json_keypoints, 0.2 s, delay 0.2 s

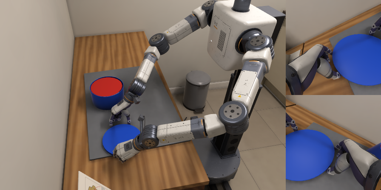R 669 108 25, 3 27 -96, 100 -5 1, 51, tips 11 1 124, 14 92 125, 6 44 74, -10 40 66, -22 39 60. L 678 297 24, 0 -27 -96, -100 4 -1, 51, tips 13 -2 125, 14 -91 125, 6 -44 74, -10 -40 66, -22 -39 60. Base. Camera 739 956 935, -17 -75 -64, -97 23 -1
{"right": {"points": [666.4, 75.7, 140.8, 633.8, 110.3, 25.0, 705.1, 106.4, 25.8], "thumb": [11.2, 1.1, 124.2], "index": [13.8, 91.7, 125.4], "middle": [6.2, 43.5, 74.0], "ring": [-9.7, 40.4, 66.3], "little": [-21.6, 39.1, 59.8]}, "left": {"points": [678.0, 329.4, 139.4, 642.1, 297.8, 23.8, 712.9, 295.2, 24.3], "thumb": [13.3, -1.8, 124.6], "index": [14.2, -91.4, 125.4], "middle": [6.3, -43.8, 74.2], "ring": [-9.9, -40.1, 66.0], "little": [-21.7, -39.1, 59.8]}, "base": [0.0, 0.0, 0.000]}

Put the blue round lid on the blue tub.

{"right": {"points": [665.9, 84.2, 146.1, 641.5, 118.7, 30.5, 696.7, 115.8, 31.1], "thumb": [15.4, 7.1, 124.9], "index": [15.0, 86.3, 126.3], "middle": [6.2, 43.5, 71.0], "ring": [-9.7, 40.4, 63.8], "little": [-20.6, 39.1, 57.8]}, "left": {"points": [678.7, 322.3, 146.0, 650.6, 290.0, 30.5, 705.7, 287.8, 30.9], "thumb": [14.7, -6.7, 125.6], "index": [14.7, -85.5, 126.3], "middle": [6.3, -43.8, 71.2], "ring": [-9.9, -40.1, 63.0], "little": [-20.7, -39.1, 56.8]}, "base": [0.0, 0.2, 0.000]}
